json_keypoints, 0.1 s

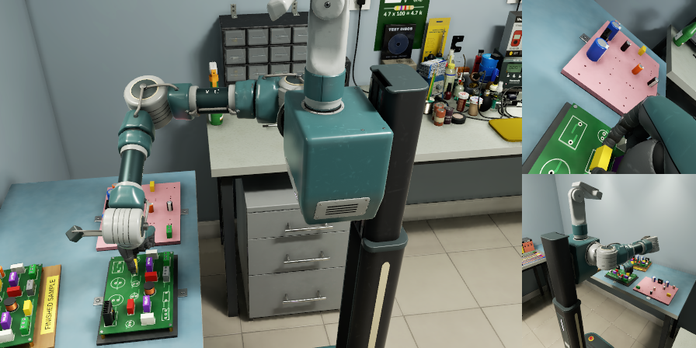R 463 -50 42, 1 0 -100, -3 -100 0, 11, tips 15 28 124, 16 63 125, 7 45 63, -10 43 56, -22 42 51. Base. Camera 295 856 885, -12 -82 -56, -99 14 0
{"arm": {"points": [462.1, -49.8, 162.1, 463.5, -34.4, 42.1, 462.7, -65.5, 42.1], "thumb": [15.4, 27.6, 124.2], "index": [15.9, 63.0, 125.2], "middle": [6.7, 44.6, 63.0], "ring": [-10.0, 43.0, 55.8], "little": [-22.0, 42.2, 50.8]}, "base": [0.0, 0.0, 0.000]}

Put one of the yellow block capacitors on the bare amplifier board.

{"arm": {"points": [462.4, -49.5, 156.7, 463.5, -39.6, 36.7, 462.8, -59.6, 36.7], "thumb": [17.0, 44.4, 119.6], "index": [18.6, 46.1, 119.6], "ring": [-10.1, 43.2, 55.7], "little": [-21.6, 42.2, 50.7]}, "base": [-0.1, -0.1, 0.000]}
